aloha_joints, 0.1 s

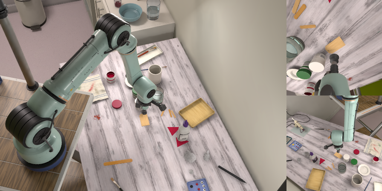R joints -61 65 -1 105 7 11 53, 568 326 64, 0 0 -100, 0 -100 0, 40. Camera 718 -503 1403, -11 57 -82, 98 21 2
[-1.057, 1.134, -0.025, 1.827, 0.123, 0.186, 0.925, 1.00]

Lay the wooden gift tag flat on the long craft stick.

[-1.059, 1.179, -0.022, 1.798, 0.125, 0.167, 0.927, 1.00]
